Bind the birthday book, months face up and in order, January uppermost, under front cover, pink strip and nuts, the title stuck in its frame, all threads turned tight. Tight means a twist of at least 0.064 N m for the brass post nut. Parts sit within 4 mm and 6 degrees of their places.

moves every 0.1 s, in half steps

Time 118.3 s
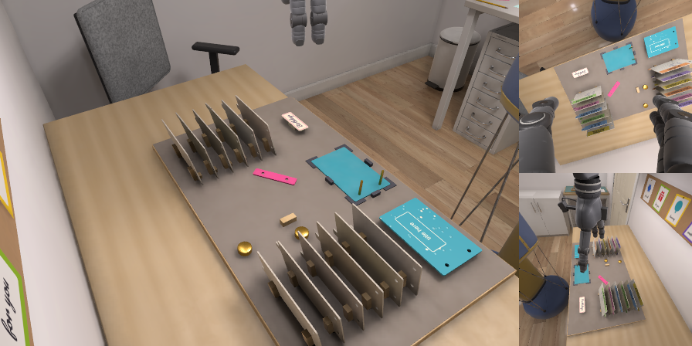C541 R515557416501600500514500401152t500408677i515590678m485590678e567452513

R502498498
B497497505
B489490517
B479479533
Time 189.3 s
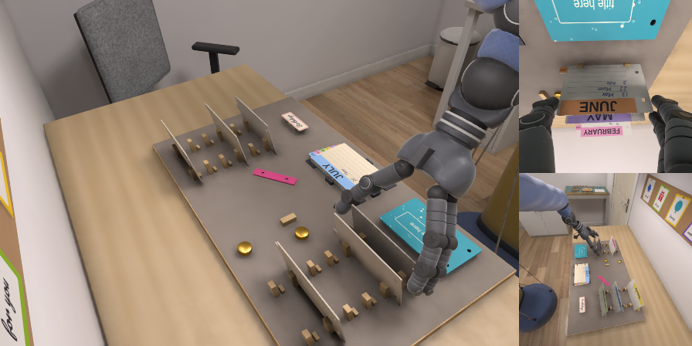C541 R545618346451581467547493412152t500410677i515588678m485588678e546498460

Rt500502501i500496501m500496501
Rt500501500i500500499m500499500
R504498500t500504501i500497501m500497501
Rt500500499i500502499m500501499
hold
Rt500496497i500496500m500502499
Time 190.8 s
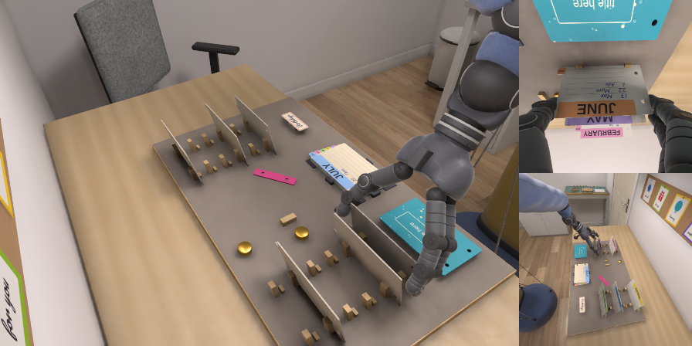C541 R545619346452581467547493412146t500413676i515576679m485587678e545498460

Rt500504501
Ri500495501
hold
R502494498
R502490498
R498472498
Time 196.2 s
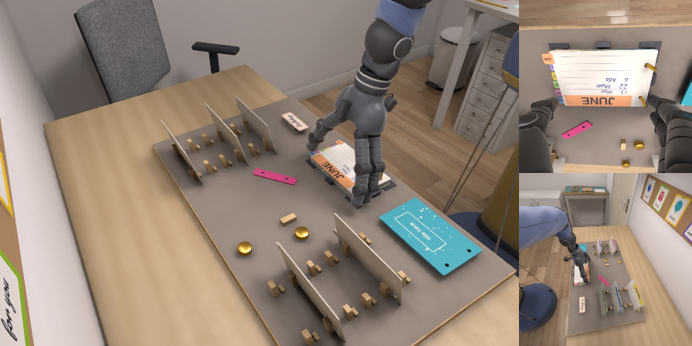C541 R537629400477597491545502411152t500409675i515581679m485591677e534502503

R504482500t500490496i500517495m500512493
R502466498m500508495
R507438492498500502500t500495497i500509496m500503498e513466509
R511416483496500506500m500499501e520452504
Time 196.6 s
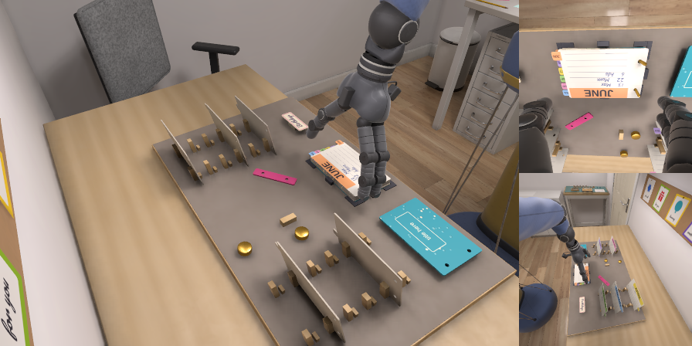C541 R537623399476597490545502411152t500401672i515596674m485600672e535498505

R523414458491500515500e523448482
R533426434486500523500
R535444412484500527500
R527456404484502527500
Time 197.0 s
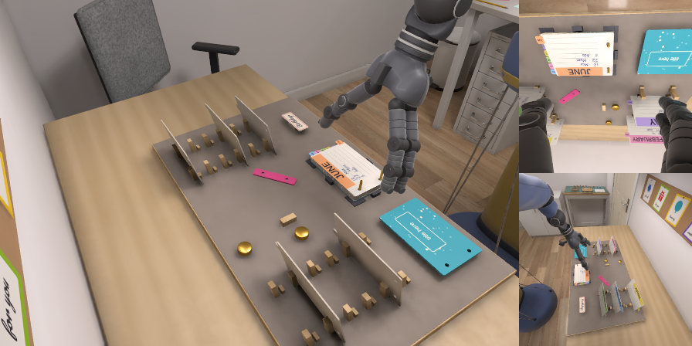C541 R542606384461590481545500411152t500400672i515598674m485598674e541488496

R516474397484500521500e521488413
R504488394485498515500e516502419
R492500393487498509500e508520426
R486506393489498507500e505528428
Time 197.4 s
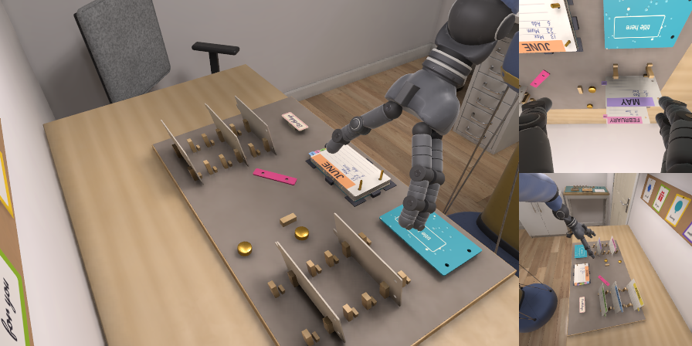C541 R542605362453584473545496411152t500400672i515598674m485598674e545487478

R486508395489496507500e505530432
R488510401489496507500e505532438
R490506425e504528454
R494504451494498504500e500522472
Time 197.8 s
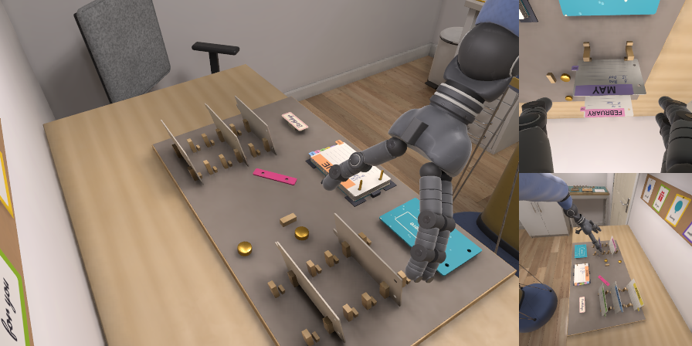C541 R539607344451581468546494412152t500400672i515598674m485598674e547492464

R498500478
hold
R502498498
R502498498500500500500
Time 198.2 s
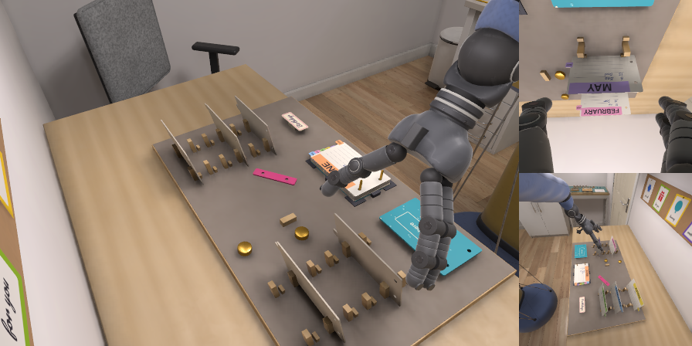C541 R538607342450580467547492412152t500400672i515598674m485598674e547493463

hold
hold
R502512498t500505503i500496503m500495503
R500528496t500509505i500497502m500496502
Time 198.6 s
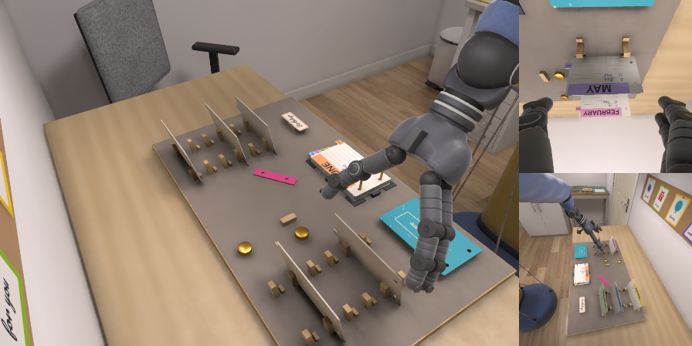C541 R538609342450580467547493412152t500402673i515597675m485596675e547493462

R498540496500500498500t500505503i500496502m500496502
R496540496t500501501i500495503m500497502
R498536496t500501500i500494502m500496502e493528489
R500528496t500502501i500494502m500495502e497520488
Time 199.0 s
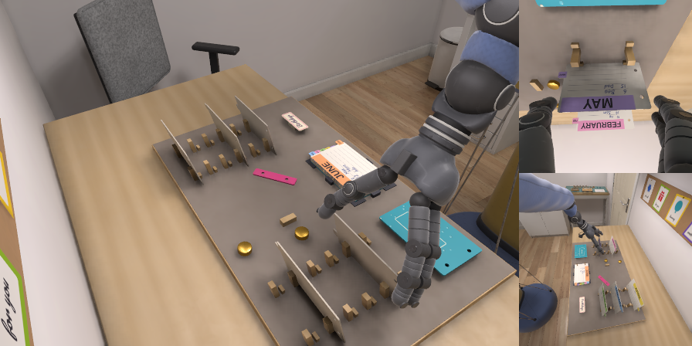C541 R537617341451581467547492412152t500407676i515590678m485592677e545499460

R502516498t500504501m500495501
Ri500499500m500498501
Rt500508504i500492502m500492503
Rt500501500i500499500m500499500
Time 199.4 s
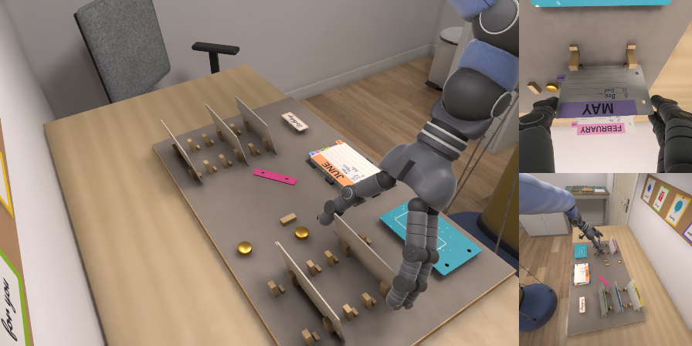C541 R537619341451581467547492412150t500412678i515584679m485586679e545500460

Rt500495497i500500499m500498501
Rt500496496i500496500m500501499
Rt500498499
Rt500503501i500493501
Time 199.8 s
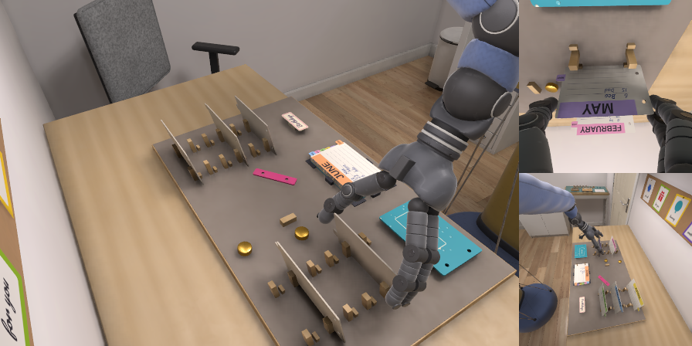C541 R537619341451581467547492412152t500409675i515581679m485586679e545500460

Rt500505502i500494501
Rt500503500i500494500
Rt500502500i500494500
Ri500493500
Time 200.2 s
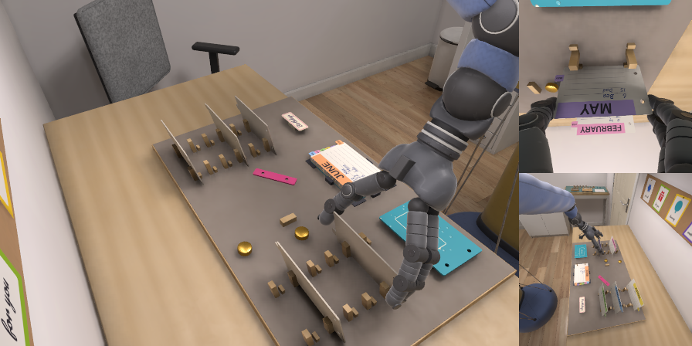C541 R537619341451581467547492412147t500411676i515575679m485586679e545500460

Rt500502500i500491501
Rt500503500i500489501
Rt500505501i500486502
Rt500506502i500485502
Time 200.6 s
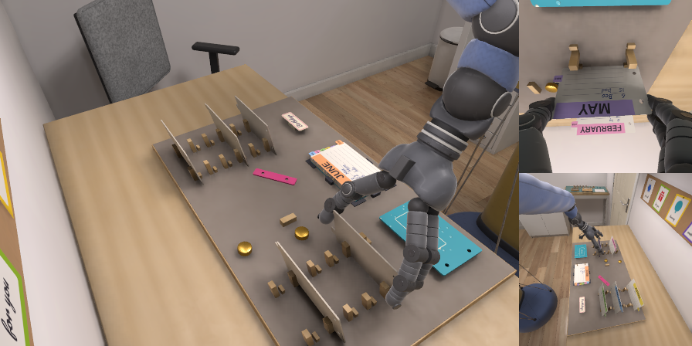C541 R537619341451581467547492412146t500410674i515571679m485586679e545500460

Ri500485502
hold
R502492498502500500500
R500484498
R496464496
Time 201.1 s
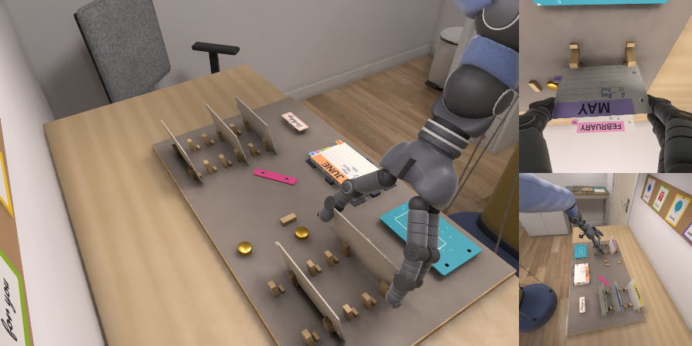C541 R537617340451581468546493412145t500410674i515569679m485586679e545499459

R494442496
R494426504e506464525
R497422518e505460535
R508442551e496466554
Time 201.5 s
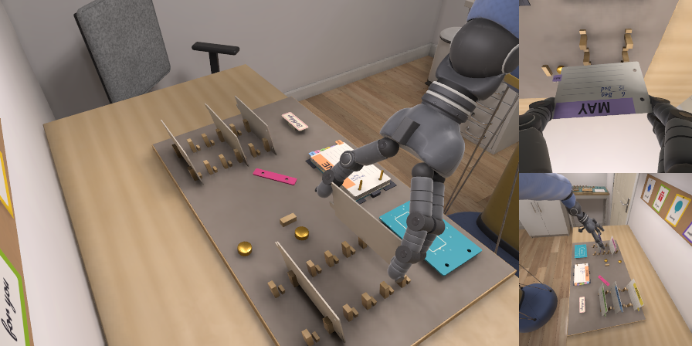C541 R535602343451581467547493412145t500410674i515568679m485586679e547492464

R522470582e487476569
R528490600e484484577
R530496603502500498500e484488579
R530502603502500496500e484492579
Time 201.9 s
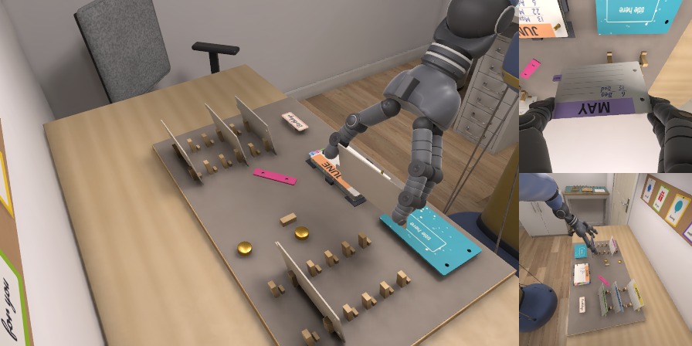C541 R541600363452581467547492412145t500410674i515568679m485586679e544487480

R532504603504500494500e486494579
R532504605e488496581
R532504605504502494500e487500585
R530504605504502494500e489500587
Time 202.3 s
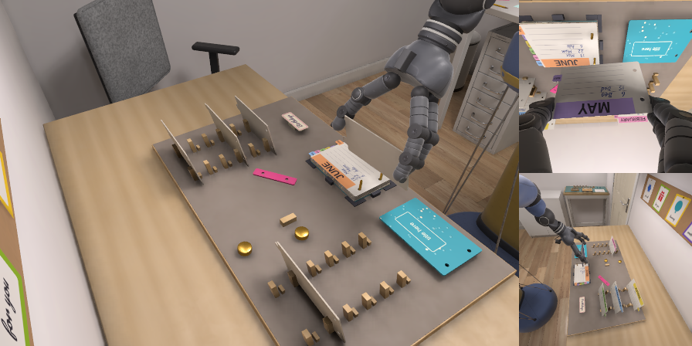C541 R547601385454583468546492412145t500410674i515568679m485586679e542485497

R530504603504500494500e493502586
R531512599507500492500e492508582
R526524584507500490500e491518571
R501540542511500489500
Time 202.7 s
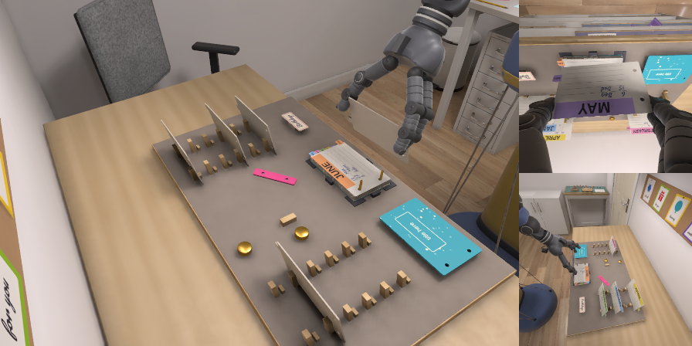C541 R552605404458586471547493412145t500410674i515568679m485586679e541485513

R474550498515500487500
R452550466517502483500
R443544460519502483500
R450546468519502483500e487530457
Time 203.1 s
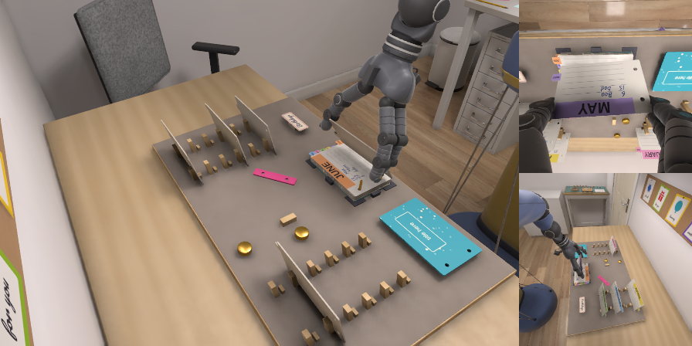C541 R542616399469593483545499411144t500410674i515568679m485586679e537493509

R463550481517502485500
R478544494511500489500
R488534503507500492500
R496518506
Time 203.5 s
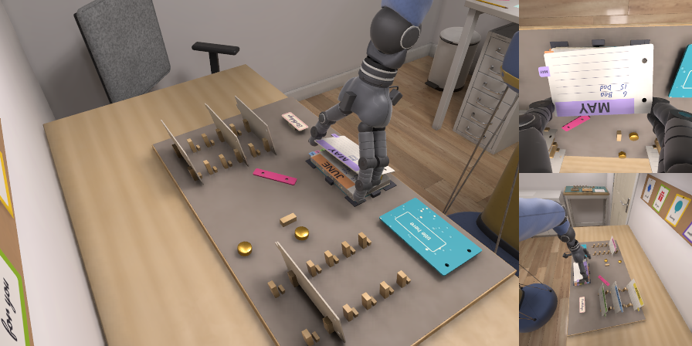C541 R537625398477597490545502411144t500410674i515567680m485586679e535499503

R500506500502500498500
R502498498
hold
hold
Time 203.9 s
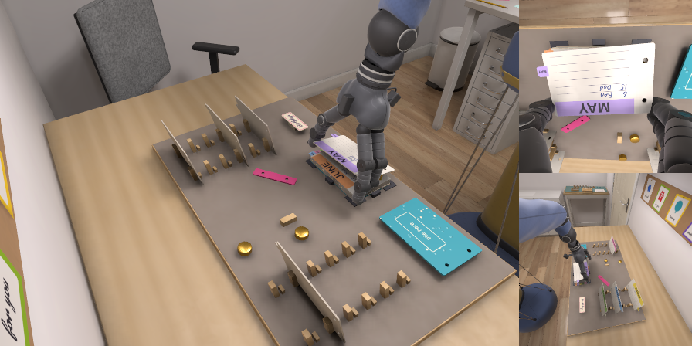C541 R537625398477597491545502411144t500410674i515567680m485586679e535499502

R500504502500506500500
R498510504500510500500
R496512504500510502500
R498508502500506502500
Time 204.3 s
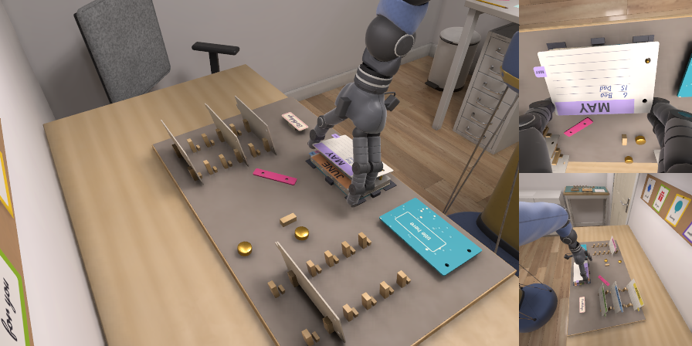C541 R536627399476597492540502408144t500410674i515567679m485586679e535501502

R500504500
R500504500500502500500
R500508500
R500512500
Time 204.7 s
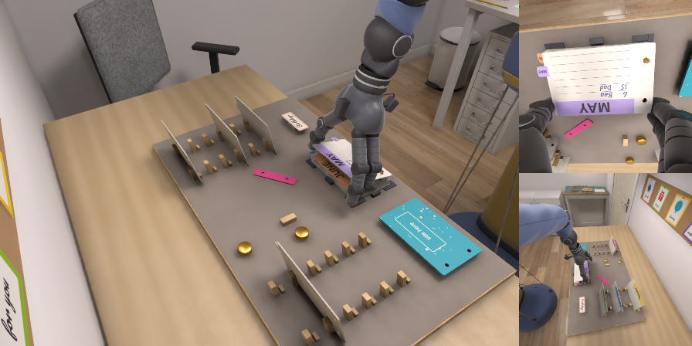C541 R536628399477597491539501408144t500410674i515567679m485586679e534502503

R502512500
R502510500
hold
hold
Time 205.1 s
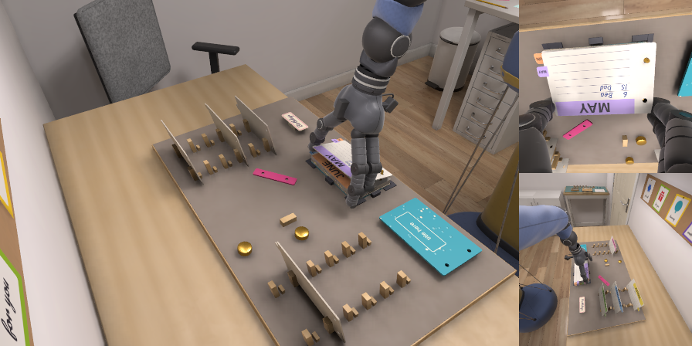C541 R536629398478597490539499408144t500410675i515567679m485586679e534503504

hold
R500508500
hold
R500508502
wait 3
R500508500506502504500
hold
hold
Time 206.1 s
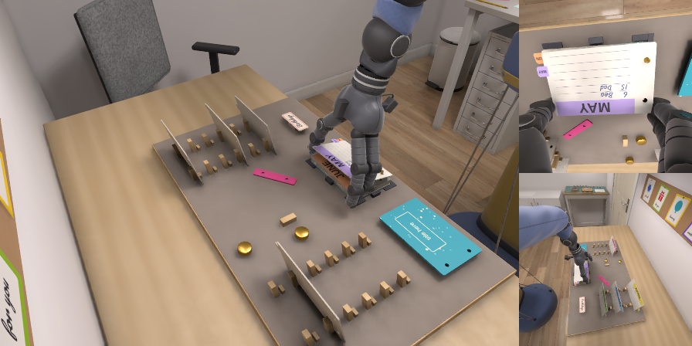C541 R536629399478597490539499408143t500410675i515567679m485586679e534503504

R500504500502502502500e501498490
R502500500498502504500
R502498500497502510500
R502496500495502516500
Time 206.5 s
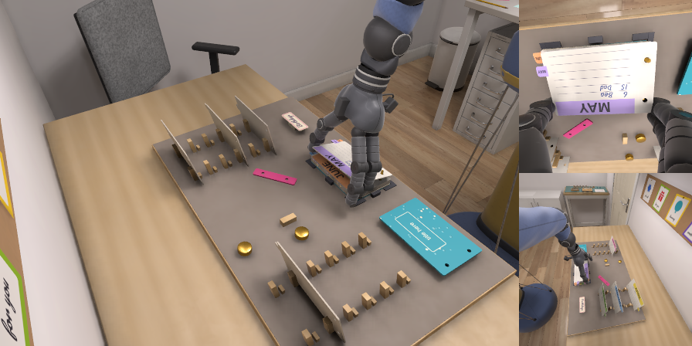C541 R536628399475596487539497408144t500410675i515567679m485586679e534502506

R504496498492502519500
R504496498490502521500
R502496500490502523500
R502496500490502521500
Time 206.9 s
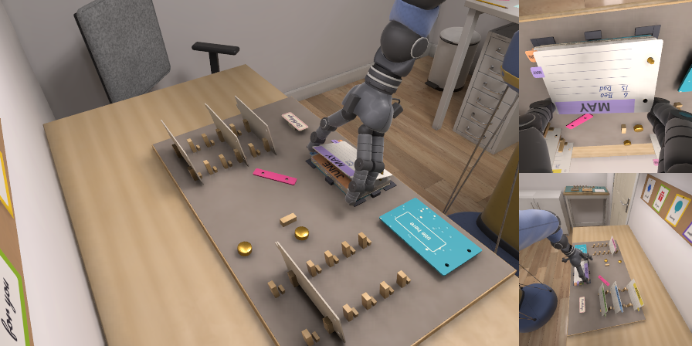C541 R536628398461590480539496408144t500410675i515567679m485586679e534502506

R504496500493502517500
R502496498495502514500e503496488
hold
R502498498498500504500
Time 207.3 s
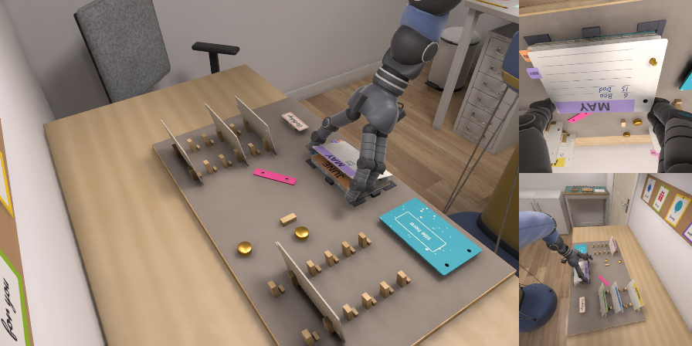C541 R535627398454586477538496408144t500410675i515567679m485586679e534501503

hold
R502498500500502502500
hold
hold
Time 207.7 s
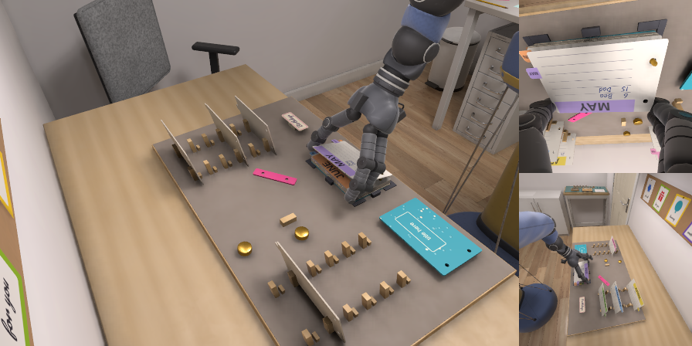C541 R535628398453585477538496408144t500410675i515567679m485586679e534501503

R502498500498500506500
R502498500493500512500
R504500500493502515500
R504500498493502515500
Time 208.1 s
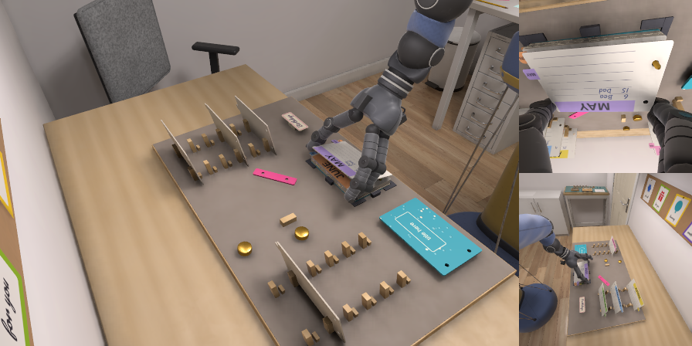C541 R535628399448581474538495408144t500410675i515567679m485586679e534501501

R504502496497502514500
R504502498499500508500
R504502498502500504500
R502504502
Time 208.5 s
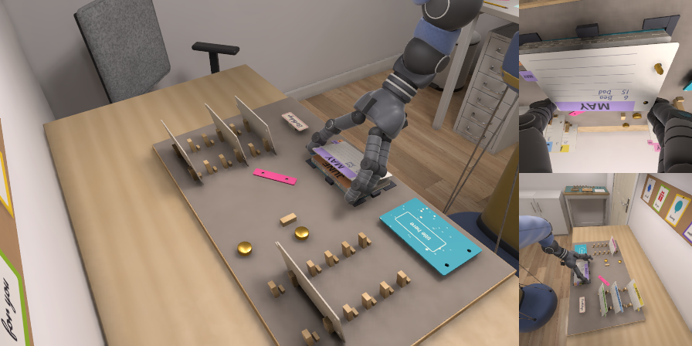C541 R535628398443578473538496408144t500410675i515566679m485586679e535502497

R502504500502500502500
hold
hold
hold
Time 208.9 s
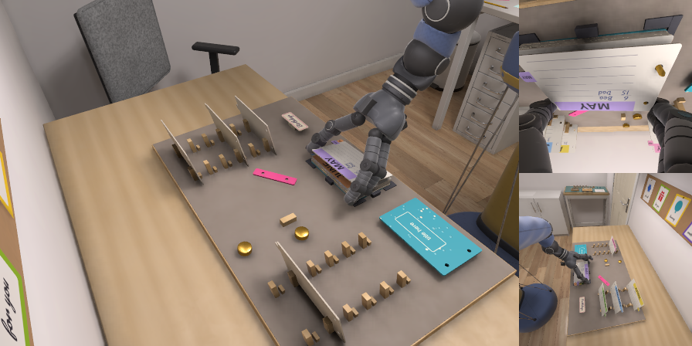C541 R535629398443577473538496408144t500410675i515567680m485586679e535502496

hold
Rt500503501i500495501
Rt500499500i500500501
Rt500499500i500501500m500502500
Rt500498500i500502500m500503500
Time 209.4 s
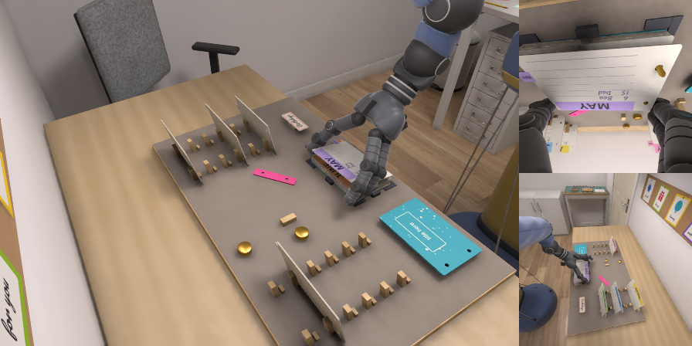C541 R535629398442577473538496408148t500408674i515569680m485587679e535502496

Rt500497500i500503500m500504499
Rt500496500i500513500m500508497
Rt500491496i500526495m500515491
Rt500495497i500526493m500511493
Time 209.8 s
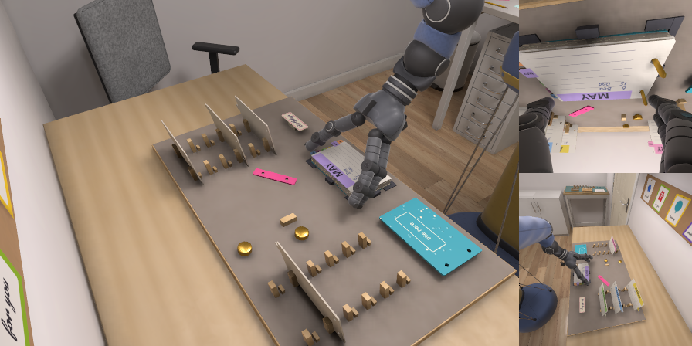C541 R535629398442577473538497408152t500401672i515588678m485598673e535502496

Rt500496498i500516494m500505497
Rt500499500m500498501
Ri500501499
Rt500501501
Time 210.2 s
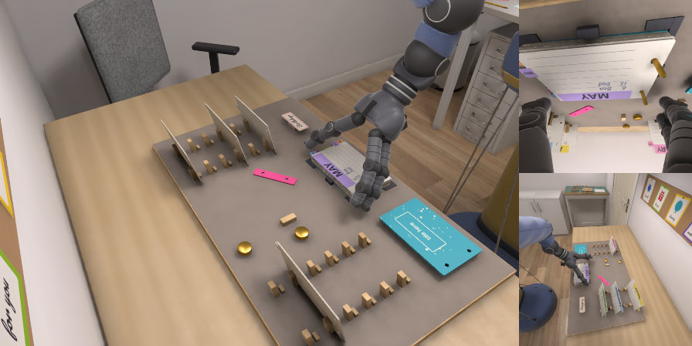C541 R535629398442577473538497408152t500399671i515598673m485599673e535502496

hold
hold
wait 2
R502472500e508482507
R502444502502500500500
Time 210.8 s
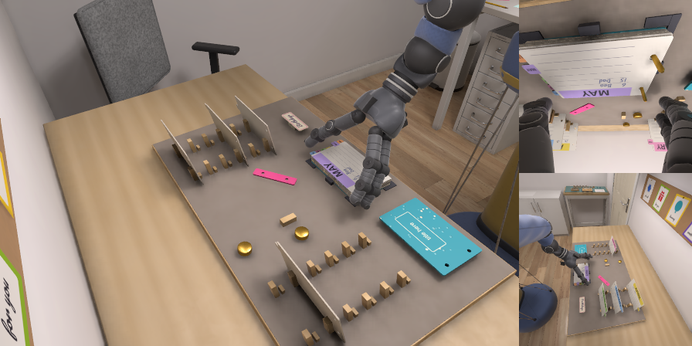C541 R535626398442577473538497408152t500400672i515598673m485598673e535500496

R493418515502498496500
R479412535505496492500
R462418557507494488500e510474633
R447434570511494485500e511486639
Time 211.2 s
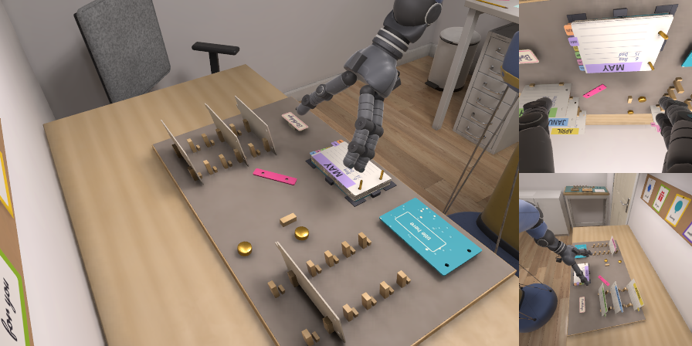C541 R529609407448582475541498409152t500400672i515598673m485598673e538492514

R429450563509494487500e508508633
R412464545505494490500e504524611
R400482524e498532576
R393492506498498500500e494534548
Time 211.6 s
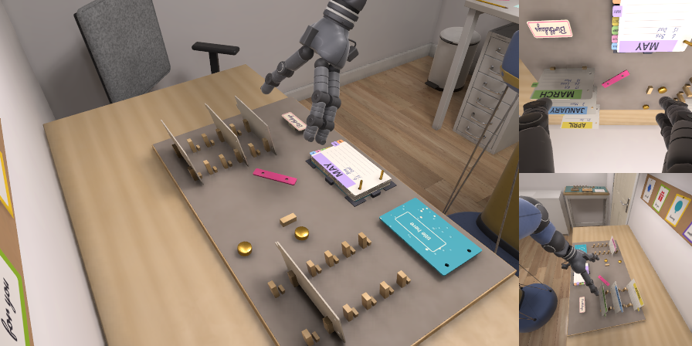C541 R510604415454585476544498410152t500400672i515598673m485598673e539494536

R394502496496498504500e492538531
R392502492494498506500e490536523
R392504494494500506500
R392502492494500506500
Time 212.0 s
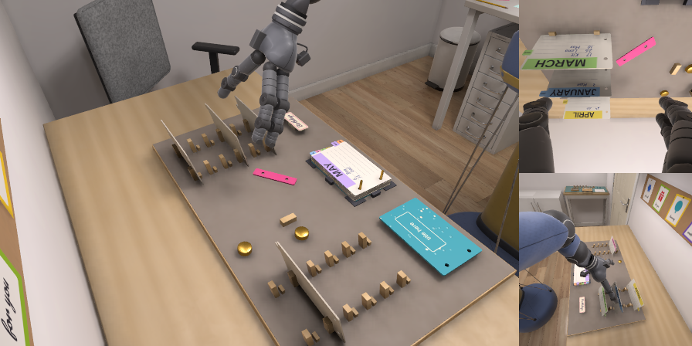C541 R487605414453584472545496411152t500400672i515598673m485598673e538500541

R394504492494500506500e488534503
R392502492494500506500e488532499
R394504492494500506500e488530495
R402504491494498506500e489530491
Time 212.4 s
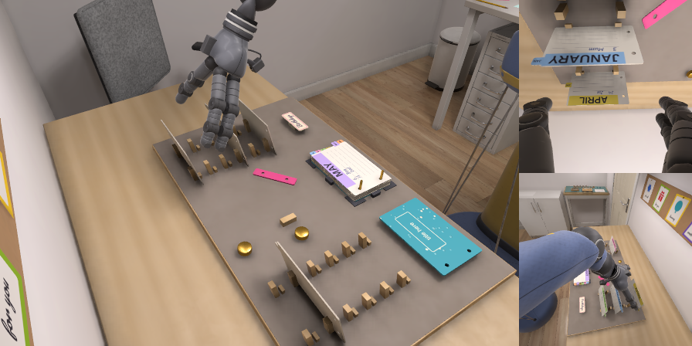C541 R464606412451582469546493411152t500400672i515598673m485598673e536506540

R426500492
R454498495496500504500
R480496494
R494496498
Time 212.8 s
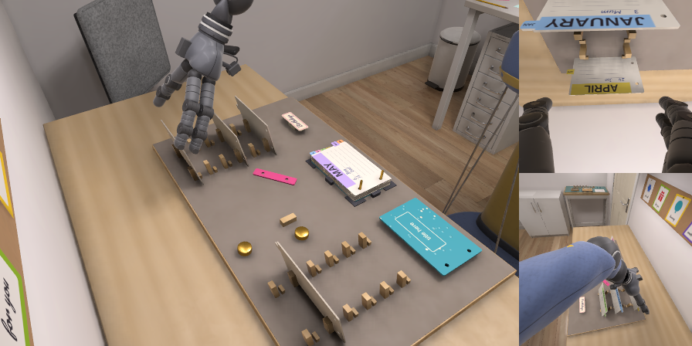C541 R455606411450580467547492412152t500400672i515598673m485598673e534509539

hold
hold
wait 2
R502514496t500505503i500498502m500499502
R500530494502500500500t500506503i500490505m500491505
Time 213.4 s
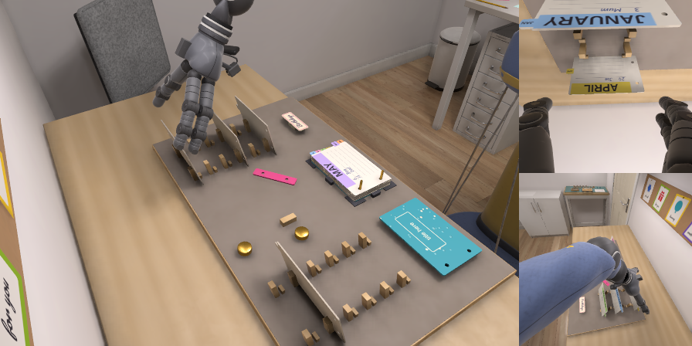C541 R455607411450580467547492412152t500401673i515598673m485598673e534509539

R499540492502500498500t500506503m500489505
R499538490t500504502i500496502m500494503e491518483
R501534492i500497501m500496501
R500526494502500500500
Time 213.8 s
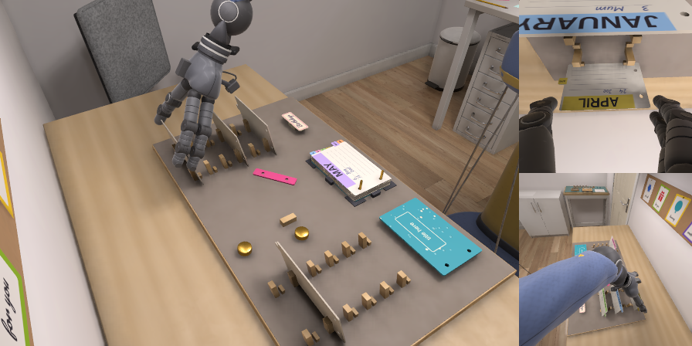C541 R454616409451581467547493412152t500407676i515590677m485590678e532513535

R500514498t500503500
R502502498500500500500t500502501i500497501m500498501
R504498500t500507503i500493502m500494502
Rt500502500i500499500m500501500
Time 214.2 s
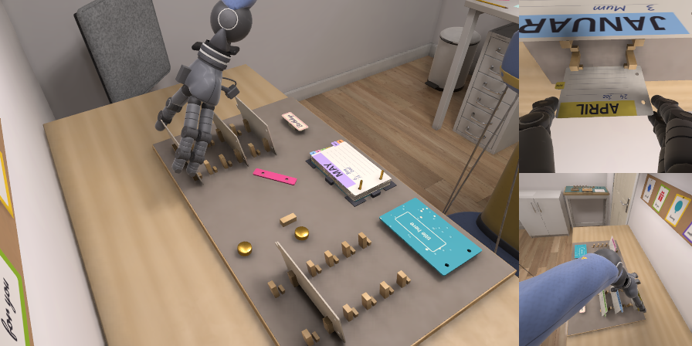C541 R454618409451581468546493412152t500411677i515586679m485586679e532514534

R502496500t500494496i500500499m500502499
Rt500494497i500495501
Rt500499499i500494501
Ri500493501
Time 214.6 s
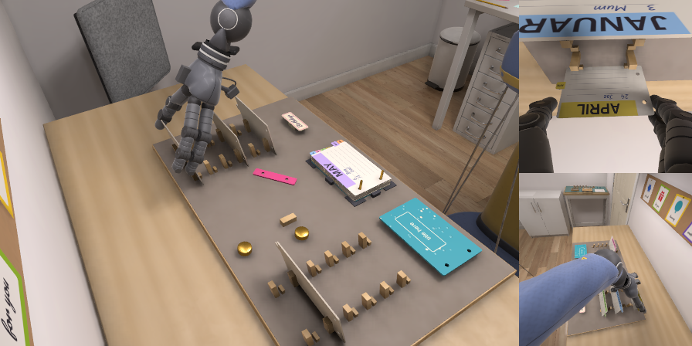C541 R454618409451581468546493412152t500407675i515582679m485588678e532514534

Ri500495501
Rt500503500i500495500
Ri500495500
Rt500503501i500495500
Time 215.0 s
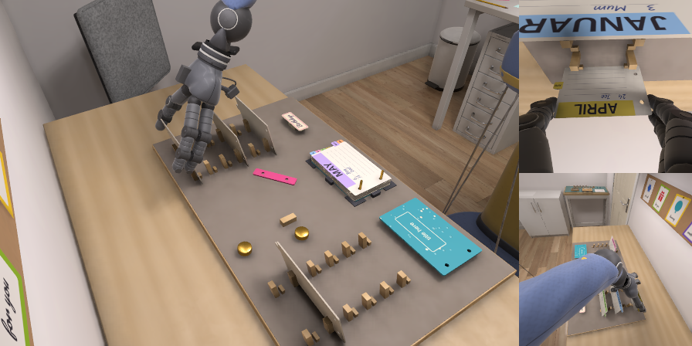C541 R454618409451581468546493412148t500411675i515576679m485588678e532514534

Rt500505501i500494500
Ri500493500
Rt500506502i500492501
Rt500508502
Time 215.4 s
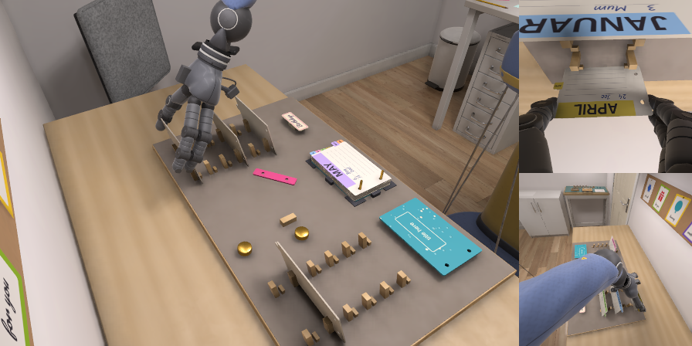C541 R454618409451581468546493412146t500413676i515575679m485588678e532514534

hold
hold
R502492498
R500484498
R496462494
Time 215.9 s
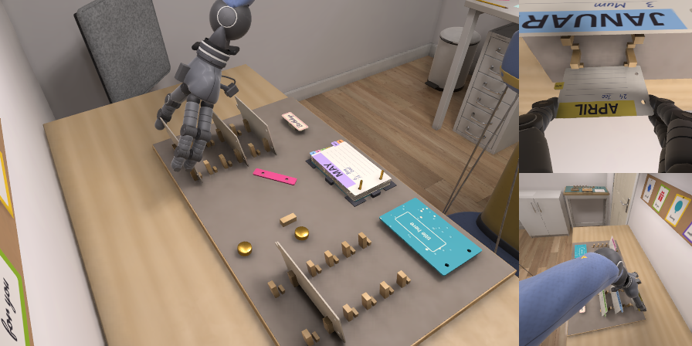C541 R453617409451581468546493412145t500414676i515575678m485588678e532513534

R491438491
R489418489e509466491
R493408491e511460489
R504398494e512458495
